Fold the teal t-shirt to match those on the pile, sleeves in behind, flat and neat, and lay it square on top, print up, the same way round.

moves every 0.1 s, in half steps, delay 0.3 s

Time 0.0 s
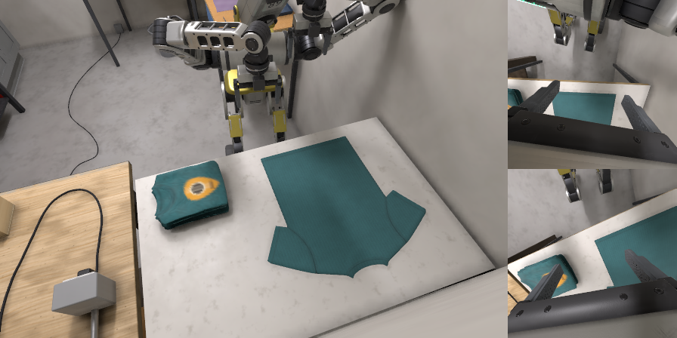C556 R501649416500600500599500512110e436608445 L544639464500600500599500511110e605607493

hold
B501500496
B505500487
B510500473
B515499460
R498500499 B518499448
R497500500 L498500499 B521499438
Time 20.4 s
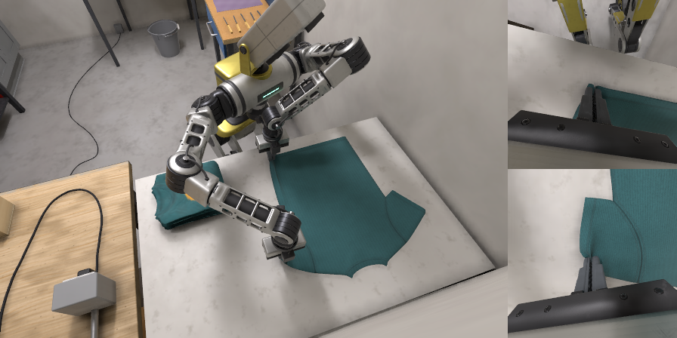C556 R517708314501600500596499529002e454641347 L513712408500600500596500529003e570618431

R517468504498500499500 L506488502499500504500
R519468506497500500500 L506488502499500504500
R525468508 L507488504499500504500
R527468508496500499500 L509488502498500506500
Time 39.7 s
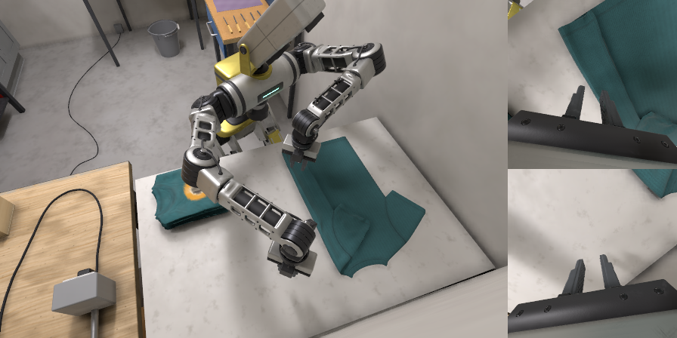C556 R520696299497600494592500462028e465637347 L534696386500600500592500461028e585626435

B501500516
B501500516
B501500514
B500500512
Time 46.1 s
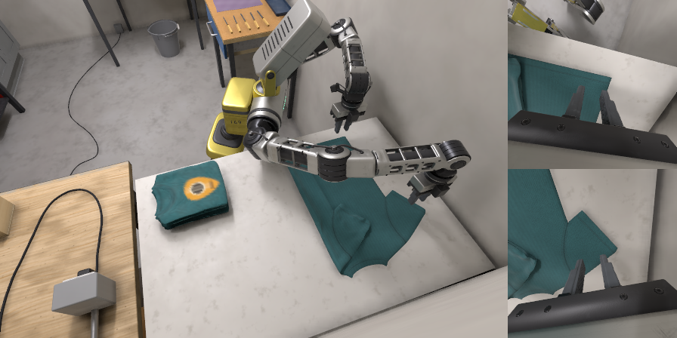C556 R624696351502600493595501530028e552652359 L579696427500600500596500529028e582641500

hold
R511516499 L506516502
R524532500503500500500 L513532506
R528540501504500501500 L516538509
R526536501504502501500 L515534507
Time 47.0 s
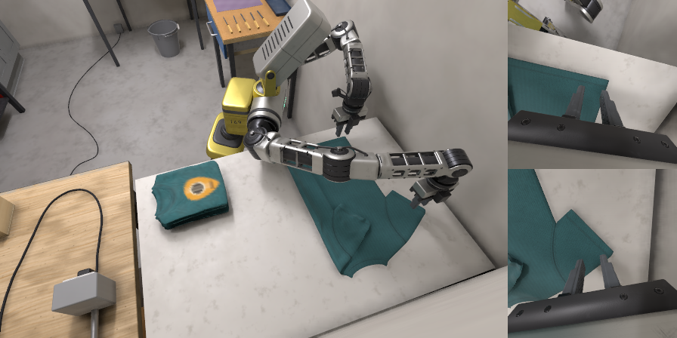C556 R630704351501600496596500529028e559659363 L582704429500600500596500529028e585645501

R510518498 L505518504
R507516498 L503516503
R506514500 L502514501e500500500
R506512500 L502512501
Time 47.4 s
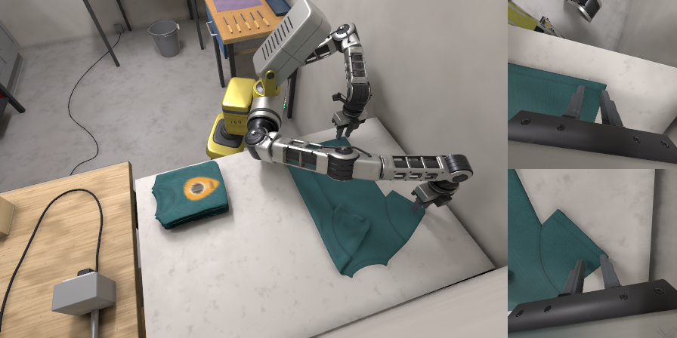C556 R633709351501600496596500529028e562662365 L584709430500600500596500529028e586647502

R504510501 L502510501
R503508500 L502508501
R500504500 L500504500
R500502500
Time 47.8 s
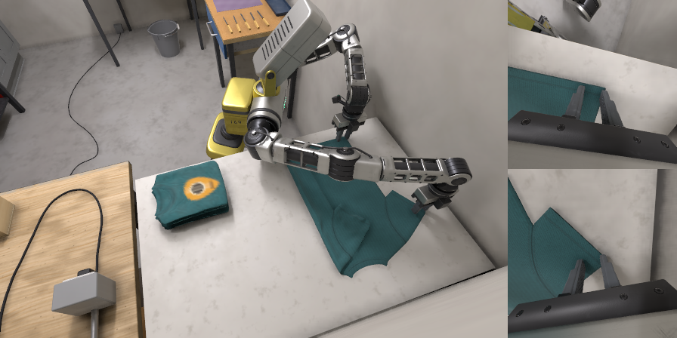C556 R634712351501600496596500529028e563664366 L584712430500600500596500529028e587648502

hold
hold
hold
R500502500 L500502500
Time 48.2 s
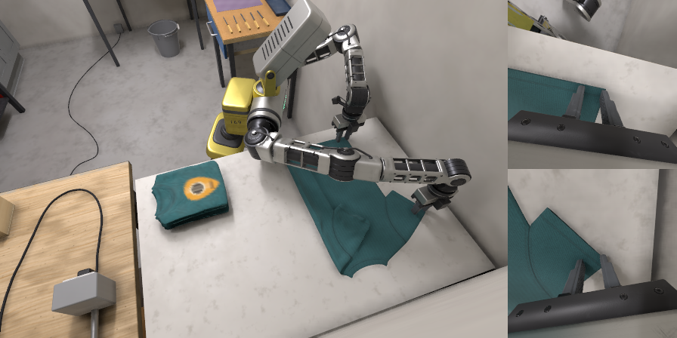C556 R634712351501600496596500529028e563664366 L584712430500600500596500529028e587648502

R500504500 L500504500
hold
R500506500 L500504500
L500506500
R500506500502500501500
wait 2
R500506500500500500500
hold
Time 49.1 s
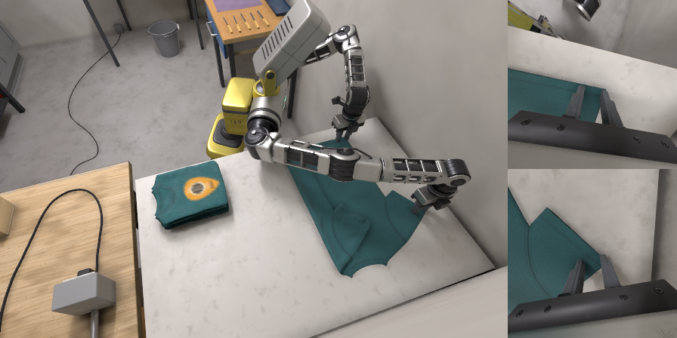C556 R634713351501600497596500529028e563664366 L584713430500600500596500529028e587648502

hold
hold
hold
R500506500500500500496 L500504500500500500496
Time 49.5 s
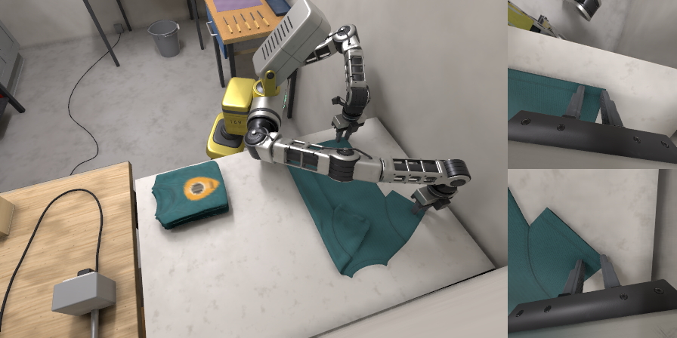C556 R634713351501600497596500529028e563664366 L584713430500600500596500529028e587648502

R498506499
R497506497500500500496 L498506499500500500495
R497506497 L496506499
R497508497500500503495 L496506499501500498496
R494508498 L494506498
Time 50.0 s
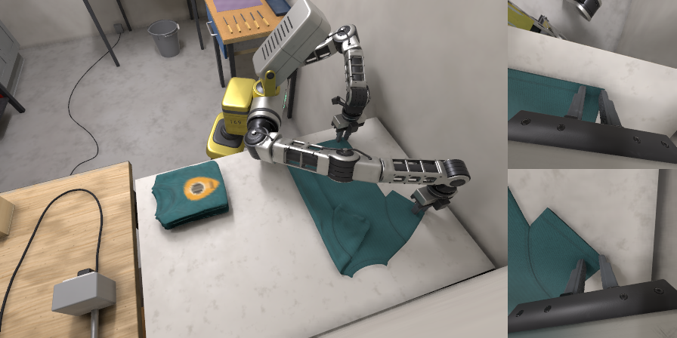C556 R634713351502600497596499529020e562664365 L584713430500600499596500529019e587648502

R494508498499500502496 L496506499502500501496
R493508496500500500500 L494506498
R493508496502500501497 L494506498500500500497
R493508496
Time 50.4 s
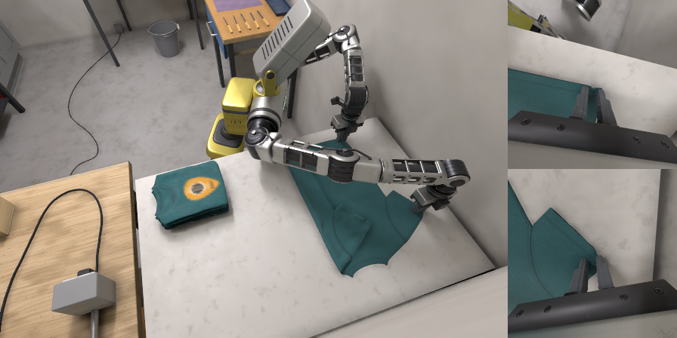C556 R633713351501600496596500529012e561664364 L583713430500600500596500529011e587648501

R494506498499500502497 L494508498500502500497
R493506496
L494508498
hold
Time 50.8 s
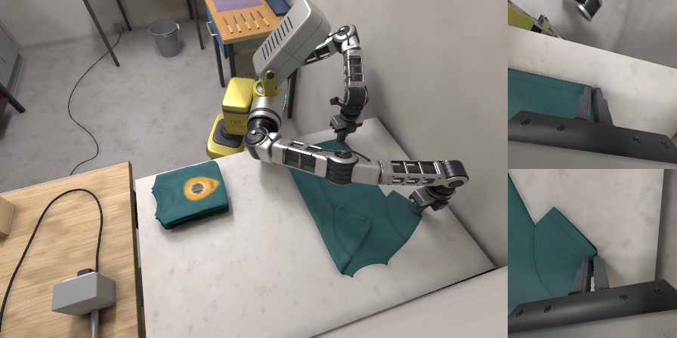C556 R632713350502600497596499529002e560663362 L583713430501600500596499529004e587648501

hold
L496510499
R497508497
L496508499500500503500
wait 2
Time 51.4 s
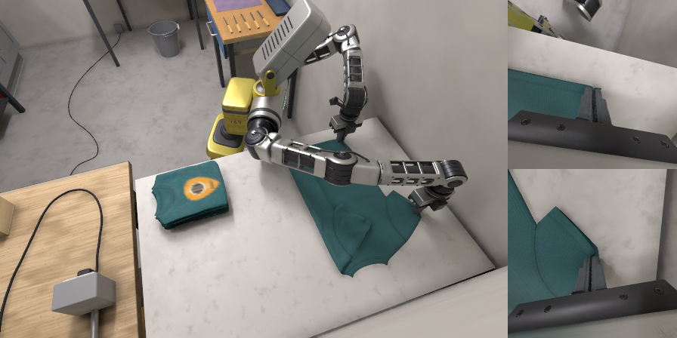C556 R632713350502600496596499529002e559663362 L582713429501600500596499529004e586648501

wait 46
R497500497 L496506499
R495492496 L496502499
R493482496 L494498498500500500500
R491476498 L494494498
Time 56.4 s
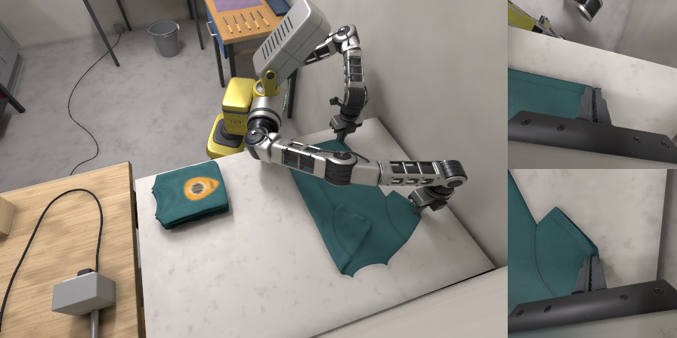C556 R632712350502600497596499529002e559663361 L582713429500600500596500529004e587648501

R491472498501500498500 L496490499
R490472496 L497488500501500498500
R487470497501500498500 L496488499
R485470495501498498500 L494488498500500497500
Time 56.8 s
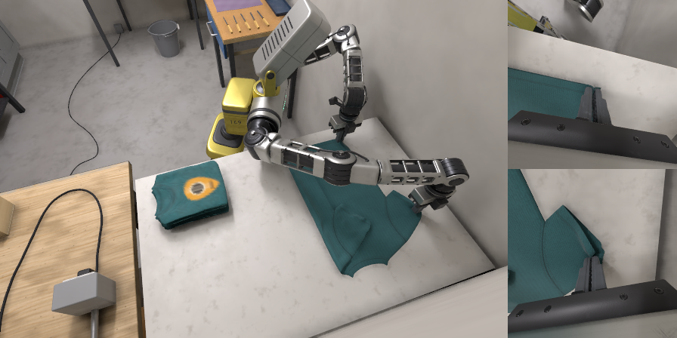C556 R630708349502600497596499529002e558660361 L581711429500600500596500529004e586647501

R482468493501500496500 L496488499500500497500
R480468493501500496500 L494488498503500497500
R477466493502500494500 L491488498503500497500
R474468493504500495500 L491486498501500496500
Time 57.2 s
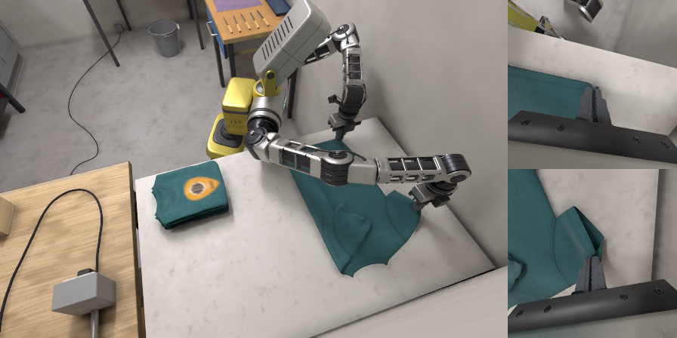C556 R627701348504600497596497529002e554657358 L580709429502600500596498529004e585646500

R469468489504500495500 L491486498501500496500
R467468490502500494500 L491488498502500494500
R465470488502500494500 L490488496502500494500
R462472488504500493500 L487488497502500494500
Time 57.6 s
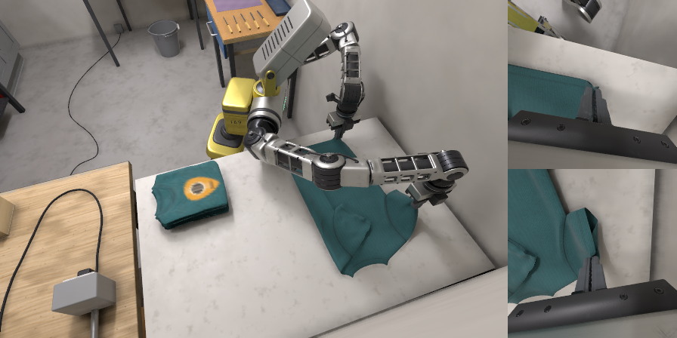C556 R621694347507600500595493529002e546653352 L579706428505600502596495529004e584644499

R458474487505498491500 L487490497501500493500
R455476485504498490500 L487490497501500493500
R455480485502500491500 L485492495502500494500
R454484486505500491500e443504471 L485492495504500493500
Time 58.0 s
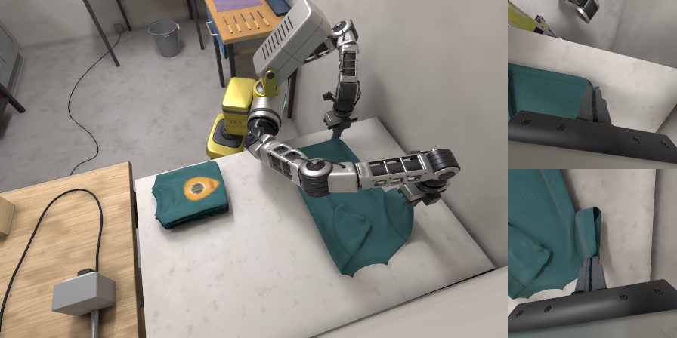C556 R613688344513599502595487529002e536652345 L576703428509600503595490529004e581641497

R451486484505500491500 L485494495502500491500
R449490482505500491500 L485496495502500491500
R451496484504500490500 L485498495502500491500
R449500485504500490500 L485498495504500493500e482484487
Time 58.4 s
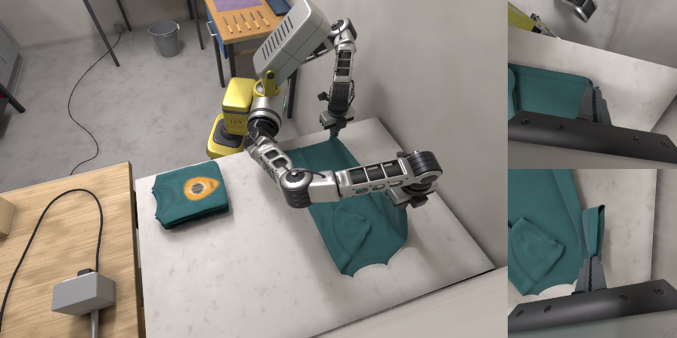C556 R603684341521598504593479529002e523653339 L573702427515599505595485529004e579638495

R449502485505500491500 L485500495502500494500
R452508485505500491500 L485502495502500494500
R455512485504500490500 L485504495502500491500
R455516485504500490500 L487504497502500491500
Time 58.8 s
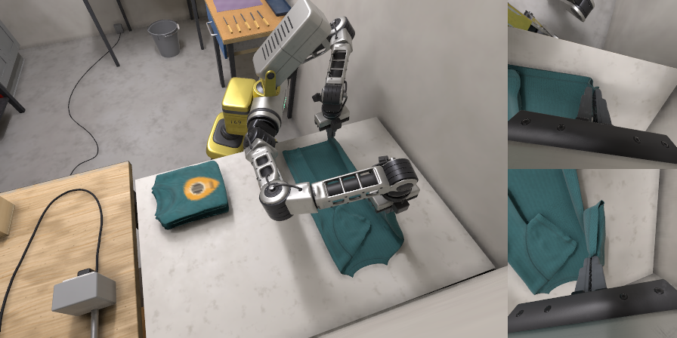C556 R592684338528596507592471528002e510660333 L570701426520598506594479528004e575635492

R456518486504500493500 L487506497502500494500
R460522489504500493500 L487506497502500494500
R462524488504500493500 L487508497502500494500
R465526488502498494500 L490508496501500496500
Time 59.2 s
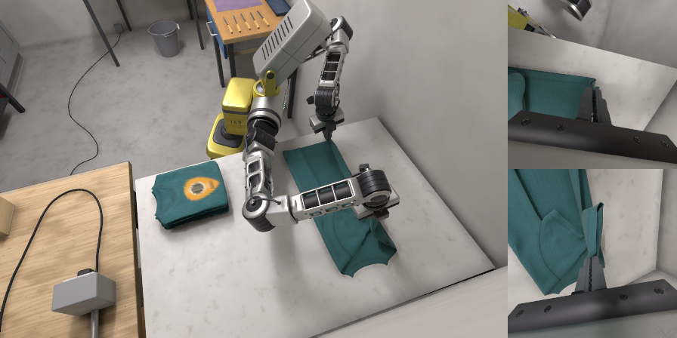C556 R582687335535593510589464527002e500670330 L567702425525596508592474528004e573634488

R469526489502498494500 L491510498501500496500
R473528492502500494500 L491512498501500496500
R475530492 L491512498501500496500
R477530493503500497500 L496510499501500496500
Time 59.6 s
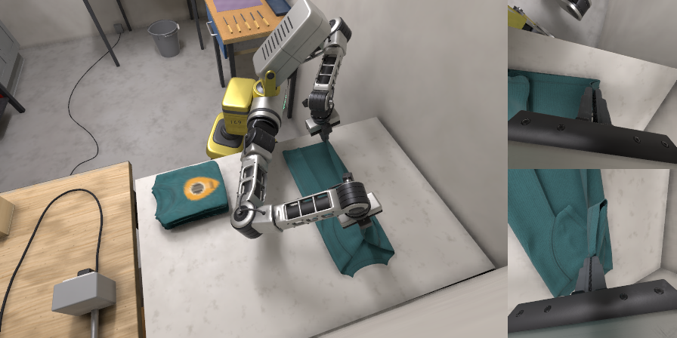C556 R575692332540591512587458527002e492680330 L565704424529595509591470528004e571634486

R481530494 L496510499
R484530494501500498500 L494510498501500498500
R485528495501500498500 L496510499501500498500
R487526497e486532507 L496510499
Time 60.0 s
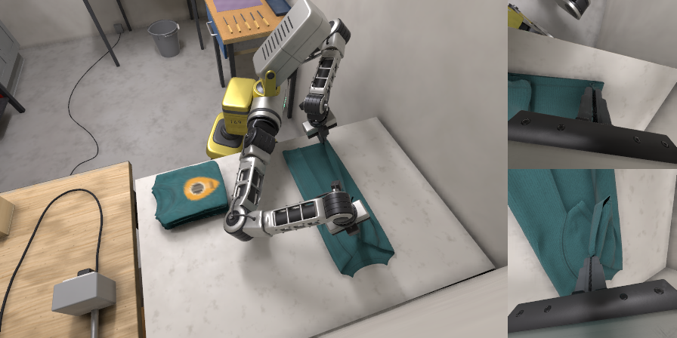C556 R570699331542590513586455526002e486688331 L563706424531594510590467527004e570634484

R490524496500500497500 L497510500
R493522499 L498510499
R493522499 L498508499
R496520499 L497506500
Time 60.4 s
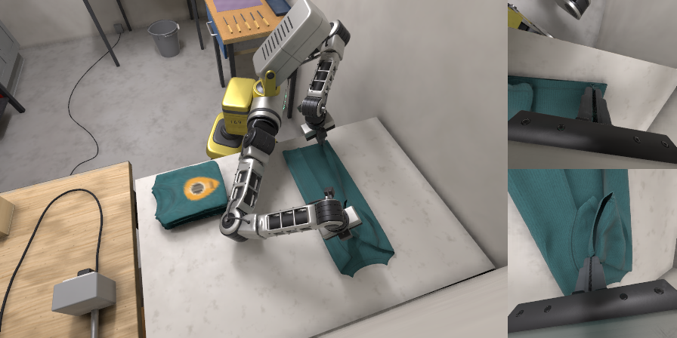C556 R567704330544589514585454526002e483694332 L562708424532594510590466527004e569634482

R498512499 L499504502
L500502500
hold
hold
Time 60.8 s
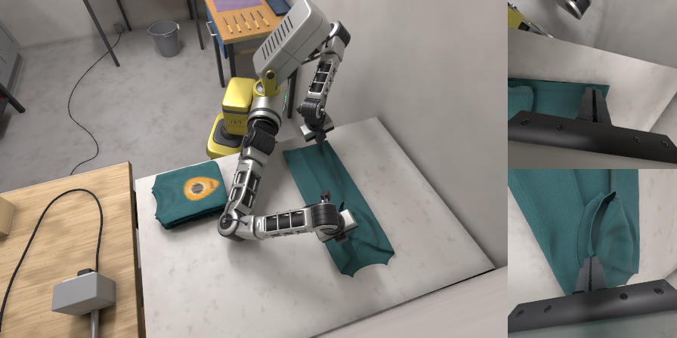C556 R566708330544589514585454526002e481696333 L562710424532594510590466527004e569635482

hold
Re494494500
Re490480499
Re487476499
R500500500e486480501
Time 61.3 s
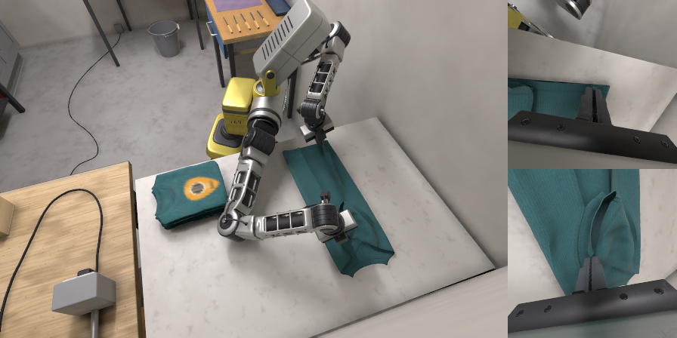C556 R566708330544589514585454526002e481696333 L562710424532594510590467527004e569635482

Re489480501
Re489480501
Re492480501
Re492480501
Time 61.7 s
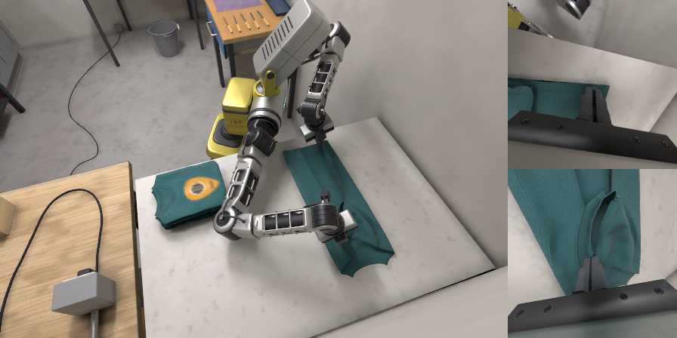C556 R566708330544589514585454526002e478691333 L562710424532594510590466527004e569635482

Re492478501
hold
Re492482501
Re489476504 Le500496500
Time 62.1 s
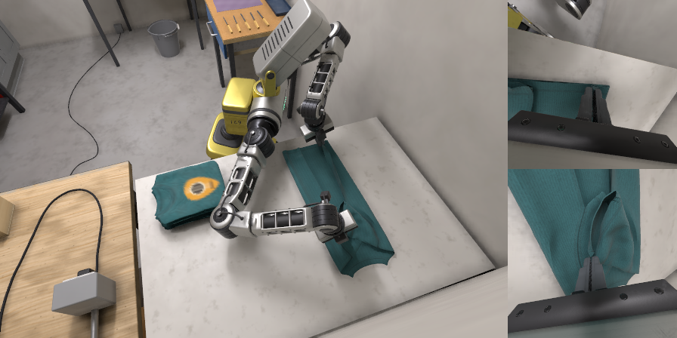C556 R566708330544589514585454526002e476687333 L562710424532594510590466527004e569635482

Re489476504 Le500500500
Re493480505
Re493478505
R500500500e493474505
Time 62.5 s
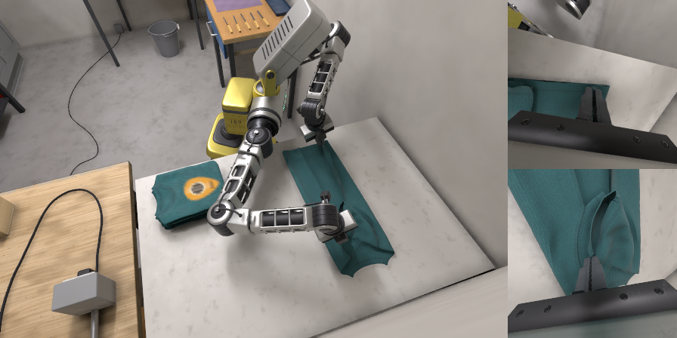C556 R566708330544589514585454526002e475682334 L562710424532594510590467527004e569635482

Re493474505
Re496472505
Re495468506
Re493466508
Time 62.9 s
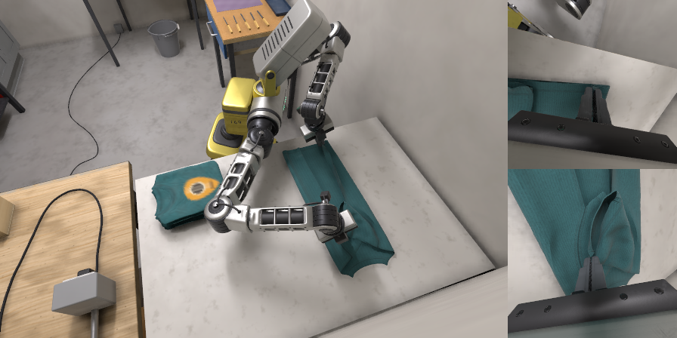C556 R566708330544589514585454526002e473677335 L562710424532594510590466527004e569635482

Re492464509
Re494460510
Re496460510
Re498458511
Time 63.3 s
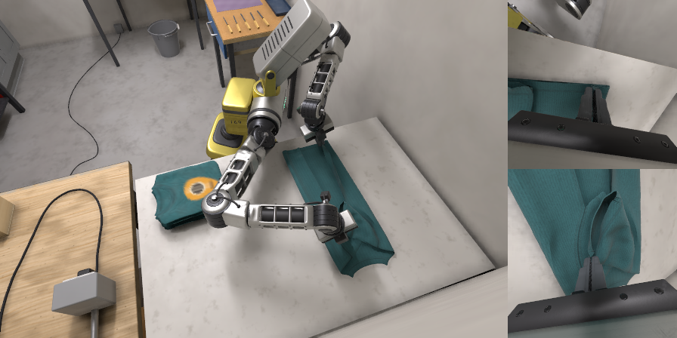C556 R566708330544589513585454526002e472670336 L562710424532594510590466527004e569635482

Re501454514
Re501450517
Re505456515
hold
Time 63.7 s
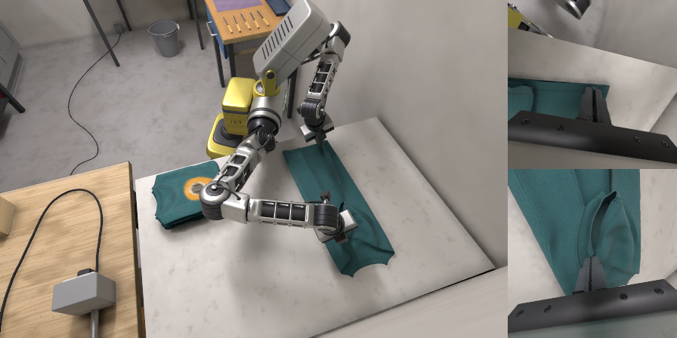C556 R566708330544589514585454526002e472661339 L562710424532594510590466527004e569635481

hold
hold
hold
R496498499499500502508 L497496500498500499510
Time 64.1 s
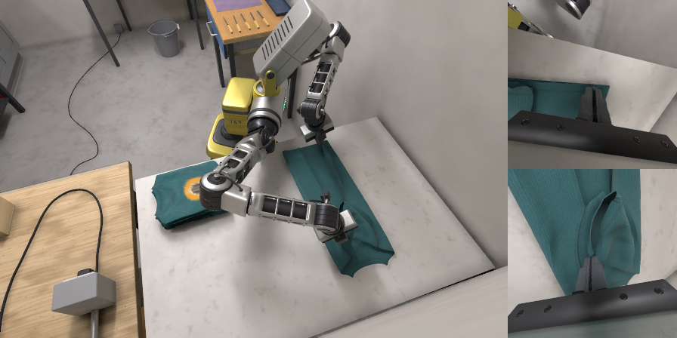C556 R566708330544589514585454526002e472655341 L562710424532594510590466527004e569635482

R491496498499500504520 L494492498499500502518
R487494497498500509500 L490492496498502506500
R485492495497502513510 L487492497498500509510
R485488495494502516500 L484488497496500510500
R485484495496500517504 L484484494495500512504
